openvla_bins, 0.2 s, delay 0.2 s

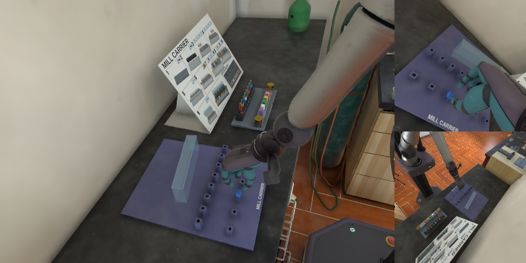R 108 141 714, 13 72 68, -94 -12 31, 11, tips 15 29 125, 15 66 125, 7 43 74, -10 40 66, -21 39 60. Base. Camera 673, -13 -72 -68

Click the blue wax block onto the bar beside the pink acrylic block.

129 135 135 127 129 129 29 128 128 128 128 128 128 128 128 128 128 128 128 128 128 128 128 128 128
